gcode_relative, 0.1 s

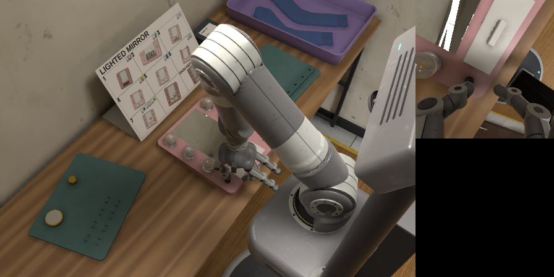R 341 -56 66, -4 -2 -100, -87 -49 5, 31, tips 0 -29 176, 30 125 157, 0 25 178, -30 124 157. Base. Camera -56 546 1270, 38 -44 -81, -76 -65 0

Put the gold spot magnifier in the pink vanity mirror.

G91 G1 X-0.3 Y-0.2 Z2.3 A0.0 B0.0 C0.0 S30.3
